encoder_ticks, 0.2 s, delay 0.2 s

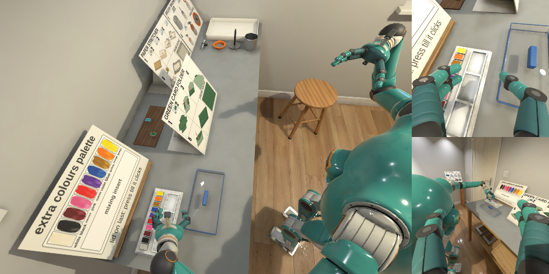R joints 36 56 39 129 139 -77 64, 292 -198 388, 3 99 -11, 99 -1 12, 126, tips 0 -75 146, 12 74 147, -12 74 147. L joints 4 76 24 87 106 -64 31, 483 533 87, 58 -39 -72, -67 -73 -14, 67, tips 0 42 145, 12 -42 146, -12 -42 147. Torso joints 432. Base. Camera 255 510 847, 42 -34 -84, -71 -71 -7
2460,2686,2492,3519,3632,1171,2772,126,0,-75,146,12,74,147,-12,74,147,2099,2909,2316,3039,3254,1319,2405,67,0,42,145,12,-42,146,-12,-42,147,432,0,0,2048

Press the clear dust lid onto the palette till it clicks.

2460,2686,2492,3519,3632,1171,2772,126,0,-75,146,12,74,147,-12,74,147,1923,2934,2404,3286,3043,1484,2843,67,0,43,145,12,-42,146,-12,-42,147,432,0,0,2048
